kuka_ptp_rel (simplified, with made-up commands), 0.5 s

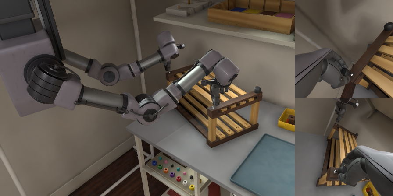R joints 51 4 66 37 -99 -55, 661 -209 250, 0 0 -100, 44 90 0, 20, tips 15 30 124, 22 63 125, 5 65 125, -12 42 56, -28 39 51. L joints 48 -19 57 -50 -98 74, 647 196 252, 1 0 -100, -31 -95 -1, 21, tips 16 -29 124, 22 -64 126, 5 -65 125, -12 -43 55, -28 -40 51. Torso joints 689. Base. Camera 48 -1013 924, 30 79 -54, 90 -41 -11

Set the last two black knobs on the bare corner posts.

R: PTP_REL {A1 -3.10, A2 -0.28, A3 4.63, A4 0.00, A5 -1.06, A6 1.17}
R: GRIP(5.1)
L: PTP_REL {A1 1.18, A2 0.25, A3 -3.86, A4 0.69, A5 1.64, A6 2.22}
L: GRIP(5.9)
